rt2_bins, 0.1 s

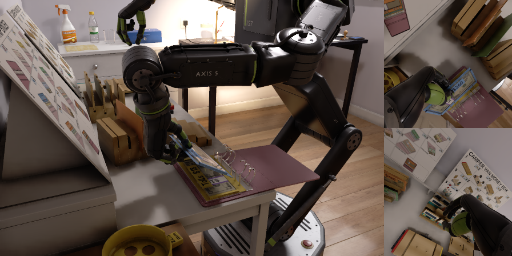R 448 -201 247, 0 0 -100, 100 -6 0, 12, tips 15 34 124, 23 60 126, 6 61 125, -10 40 66, -21 39 59. L 490 286 93, -81 -3 -58, -57 23 79, 0, tips 17 -41 124, 21 -58 126, 4 -54 124, -10 -40 66, -22 -39 59. Base. Camera 752 850 418, -40 -82 -41, -90 44 0

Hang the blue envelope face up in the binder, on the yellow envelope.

0 128 128 128 128 128 128 224 128 128 128 128 128 128 128 128 128 128 128 128 128 128 128 121 129 127 125 132 128 255 128 128 128 128 128 128 128 128 128 128 128 128 128 128 128 128 128 128
